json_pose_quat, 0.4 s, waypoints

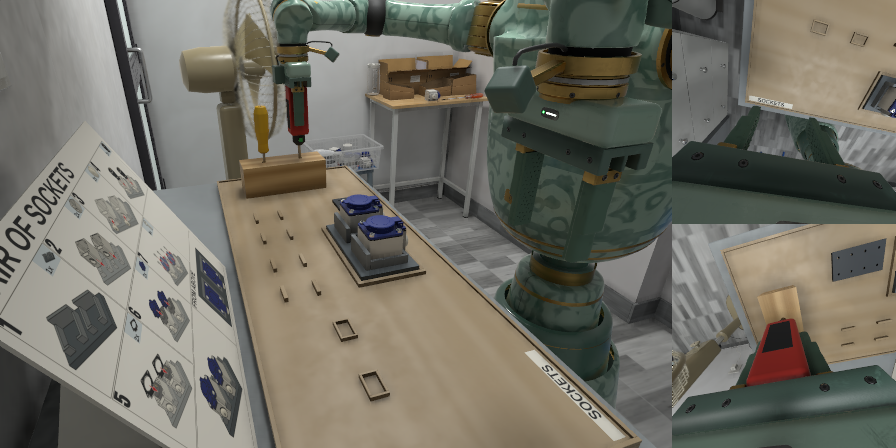R 490 -349 1013, 1 1 -100, -1 100 1, 42. L 409 340 1051, 0 -1 -100, 1 -100 1, 62. Base. Camera 699 623 1236, -26 -86 -44, -95 30 -2
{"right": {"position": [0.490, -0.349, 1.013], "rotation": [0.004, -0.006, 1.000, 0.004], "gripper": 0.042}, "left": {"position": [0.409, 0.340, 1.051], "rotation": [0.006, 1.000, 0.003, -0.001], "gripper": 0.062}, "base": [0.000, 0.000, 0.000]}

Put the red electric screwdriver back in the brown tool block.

{"right": {"position": [0.490, -0.349, 1.004], "rotation": [0.008, -0.006, 1.000, 0.002], "gripper": 0.032}, "left": {"position": [0.409, 0.339, 1.051]}}
